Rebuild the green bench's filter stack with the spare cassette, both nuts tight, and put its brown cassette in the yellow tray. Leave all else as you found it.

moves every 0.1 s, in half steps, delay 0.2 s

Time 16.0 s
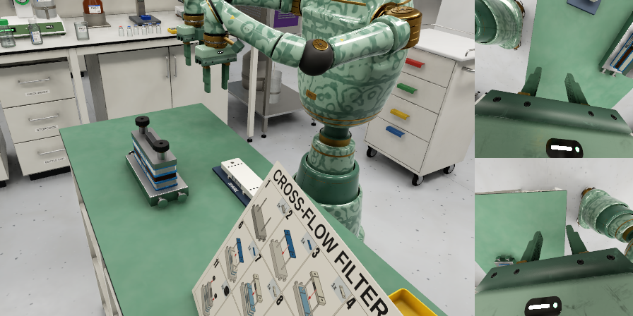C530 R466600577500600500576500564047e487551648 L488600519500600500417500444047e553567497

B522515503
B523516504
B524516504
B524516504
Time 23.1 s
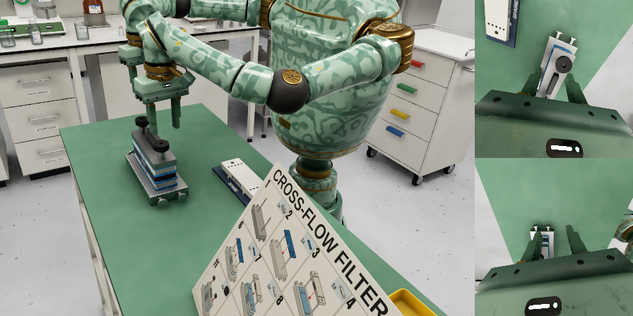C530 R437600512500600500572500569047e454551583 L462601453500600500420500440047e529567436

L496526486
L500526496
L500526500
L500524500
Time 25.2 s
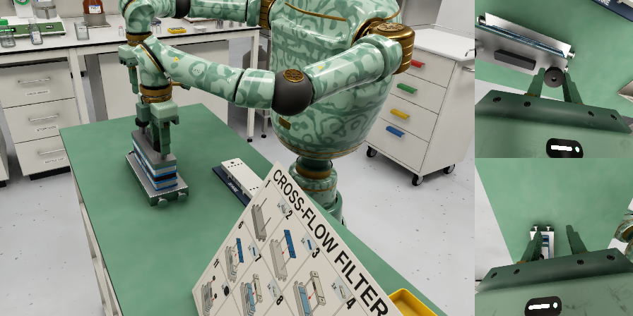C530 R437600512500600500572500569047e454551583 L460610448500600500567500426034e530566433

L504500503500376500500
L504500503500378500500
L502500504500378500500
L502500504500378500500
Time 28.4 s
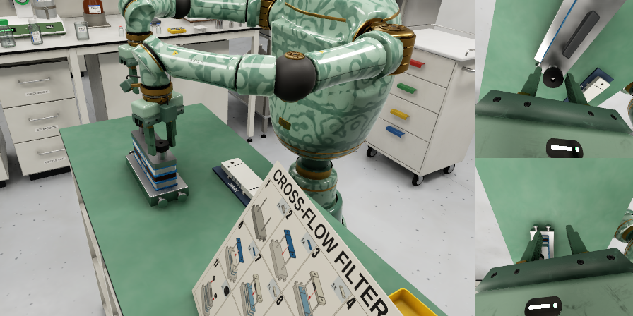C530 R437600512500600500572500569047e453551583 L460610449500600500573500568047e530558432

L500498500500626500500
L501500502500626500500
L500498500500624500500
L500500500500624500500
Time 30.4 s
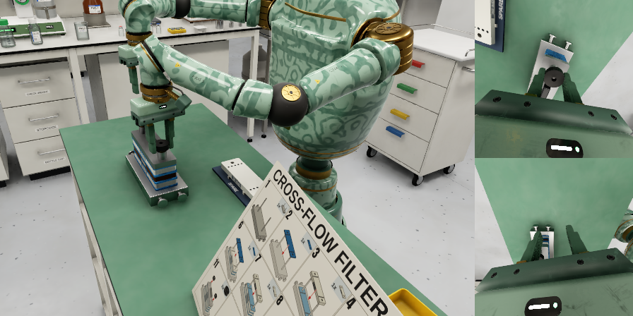C530 R437600512500600500572500569047e454551583 L460610448500600501422500438033e529574437

L503498501498376501500
L503500501498376501500
L504500503498376501500
L504500503498376501500
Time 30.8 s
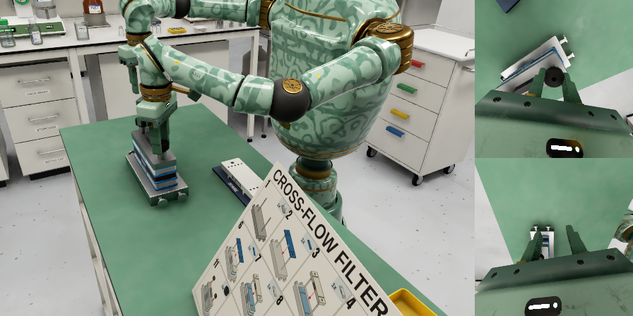C530 R437600512500600500572500569047e453551583 L460610448500600501485501401032e530570435

L504500503498376501500
L504500503498376501500
L504500503500374500500
L504500503499378498500
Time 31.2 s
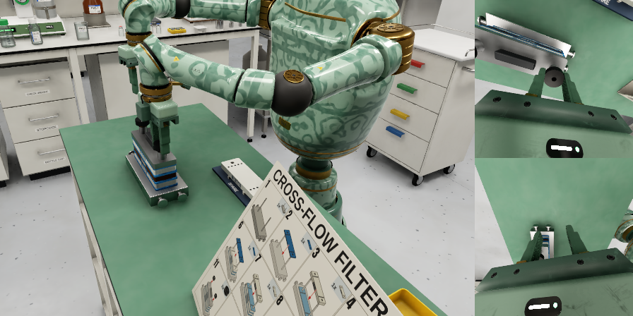C530 R437600512500600500572500569047e454551583 L460610448500600501567501426032e530566433

L504500505499376498500
L504500505499376498500
L504502505499376498500
L504502505499376498500
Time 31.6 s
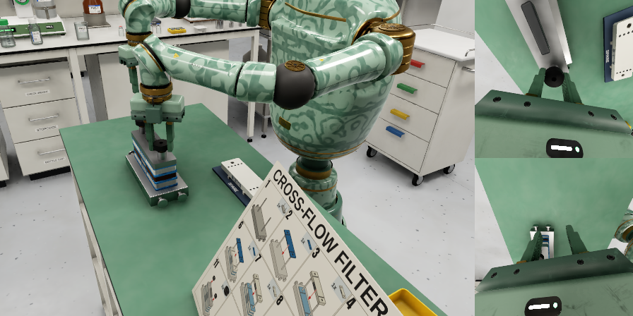C530 R437600512500600500572500569047e454551583 L460610448500600501600500506032e531561432

L504502503499376498500
L502502504499378498500
L504502503499374498500
L504502503497374499500
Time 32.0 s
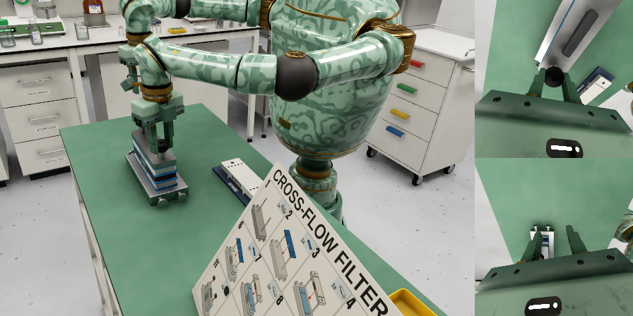C530 R437600512500600500572500569047e454551583 L460610448500600501559500580032e531557431

L504502503497376499500
L504504503497376499500
L504504503497376499500e497470508
L503504501497378499500
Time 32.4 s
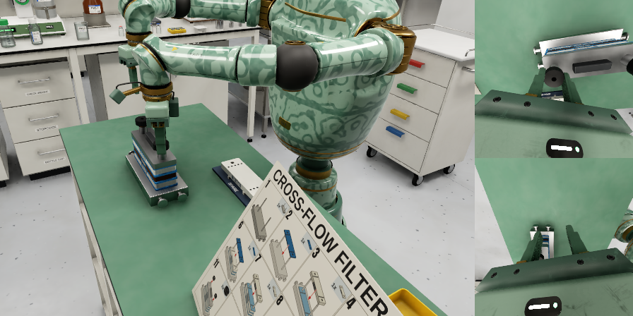C530 R437600512500600500573500569047e454551583 L460609448500600501475499597032e531551432

L504504500497386499500
L504504500497420499500
L504504500497460499515
L504504500499486498500
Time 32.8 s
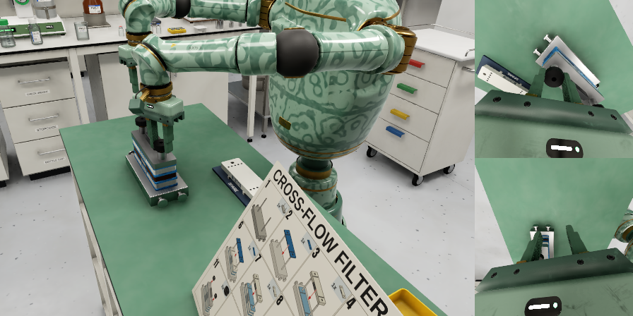C530 R437600512500600500573500569047e454551583 L460609449499600501410499543032e530546433

hold
hold
L501498502497508499500
L501498502500550500500
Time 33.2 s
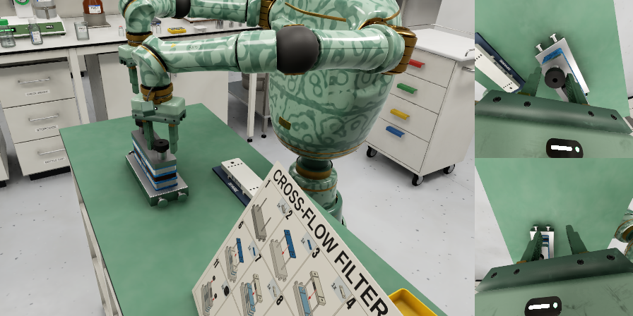C530 R438600512500600500572500569047e454551583 L460610448500600501403500525047e530545433

L501498502500596500500
L502500499500618500500
L500500500502624499500e503520496
L500498500502624499500
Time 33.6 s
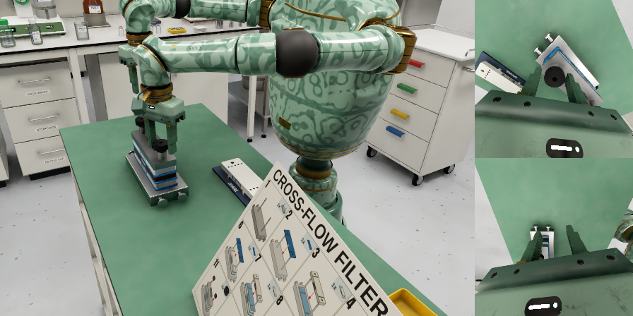C530 R437600512500600500572500569047e454551583 L460610449500600500417500556047e530547433

L500498500500626500500
L500498500500624500500
L500500500502624499500
L501500502502624499500
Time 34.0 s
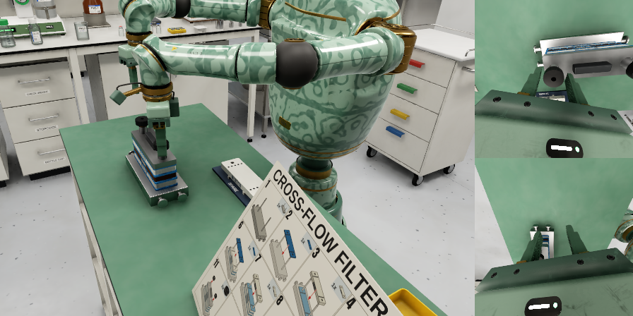C530 R437600512500600500572500569047e454551583 L460610449500600500492500600047e531552432

L501500502500624500500
L500498500500624500500
L500498500500626500500
L500498500500624500500
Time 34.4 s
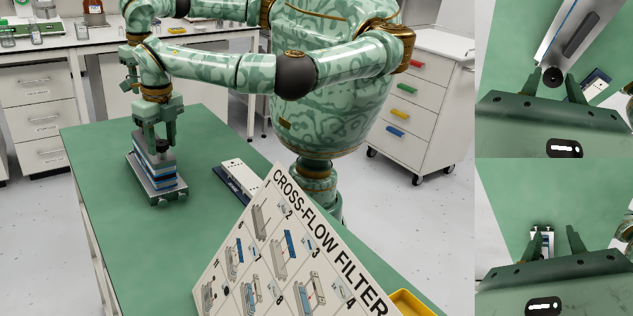C530 R437600512500600500572500569047e454551583 L460610449500600501572499569047e531558432

L501498502500624500500
L501500502500622500500
L500500500500624500500
L502498499500622500500
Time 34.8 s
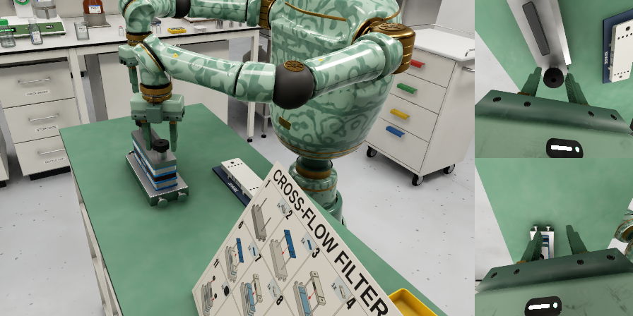C530 R437600512500600500572500569047e454551583 L460610449500600500599500486047e530563433

L502498499500626500500
L501498502500624500500
L501500502500624500500
L500500500500622500500
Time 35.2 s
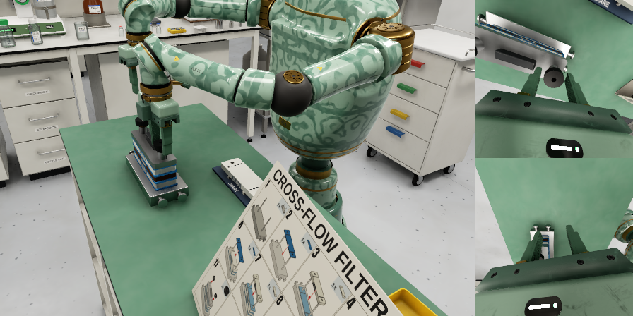C530 R437600512500600500572500569047e454551583 L460610448500600500551500414047e530567434

L500498500500624500500
L500498500500624500500
L501498502500618500500
L502500499499576498500
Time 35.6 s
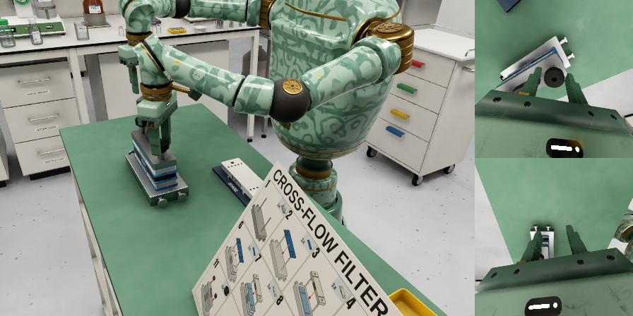C530 R437600512500600500572500569047e454551583 L460610448500600500465500406047e530572436

hold
L500500500500504500500
hold
hold
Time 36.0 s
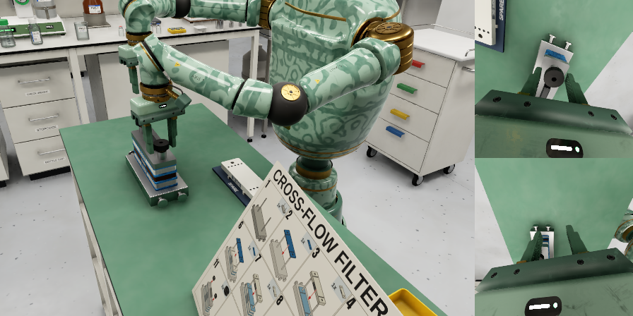C530 R437600512500600500572500569047e454551583 L460610448500600500420500439047e529574438

L503498501500500500477
L503498501500492500500
L503498501500450500500
L501498502500406500500
L501498502498382501500
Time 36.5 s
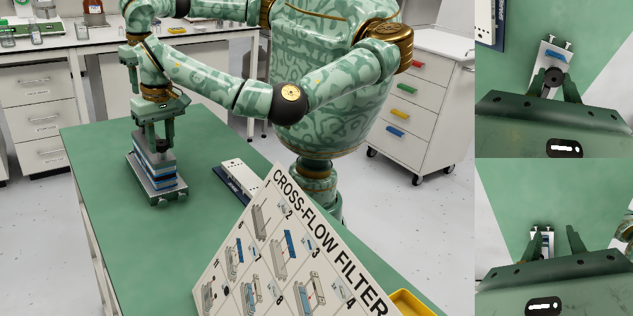C530 R437600512500600500572500569047e454551583 L460610448500600500422500438034e529574438

L501500502498378501500
L501500502498376501500
L503500501498376501500
L504500503500378500500
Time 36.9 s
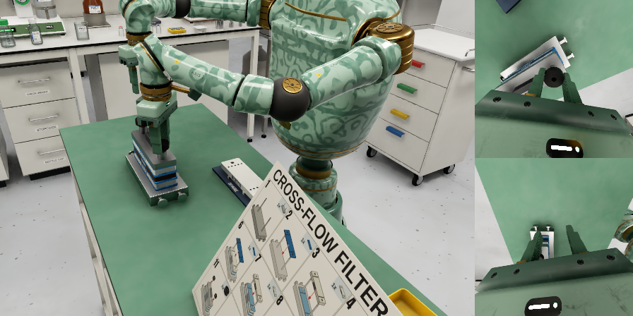C530 R437600512500600500572500569047e454551583 L460610448500600500486500401033e530570435

L504500503500378500500
L502500504500376500500
L501500502498378501500
L501500502498378501500
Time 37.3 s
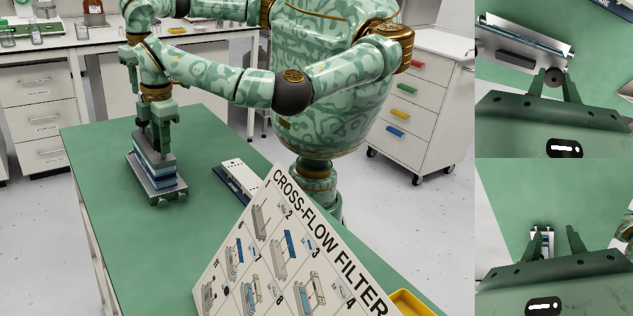C530 R437600512500600500572500569047e454551583 L460610448500600500568500427033e530566433

L503500501498376501500
L503502501498376501500
L503502501498376501500
L504502503498378501500
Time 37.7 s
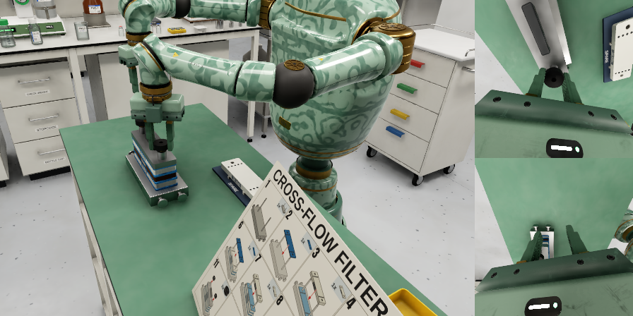C530 R437600512500600500572500569047e454551583 L460609448500600500600500506033e530561432

L504502503498376501500
L505502502498378501500
L505502502498376501500
L505502502497376499500
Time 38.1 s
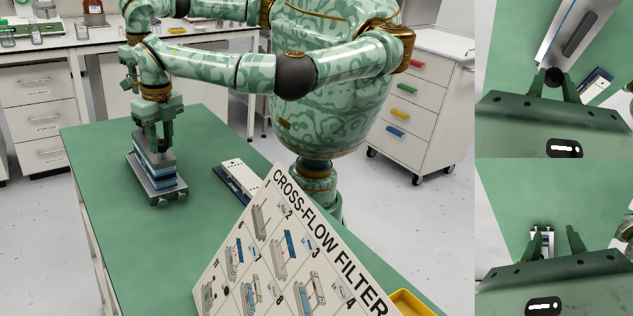C530 R437600512500600500572500569047e454551583 L460609448500600501559500581033e530556432

L505502502497376499500e500466504
L505502502497380499500
L505504502497376499500
L506504504497376499500
